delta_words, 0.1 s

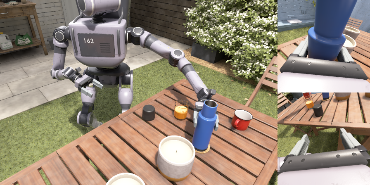R -253 624 958, 84 34 -42, -45 0 -89, 94. L 294 574 611, -24 9 -97, -97 -1 24, 76. Camera 1428, 0 55 83, 100 -1 0

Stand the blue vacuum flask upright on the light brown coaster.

R right 0 L down 4 tipaway 0 open 18
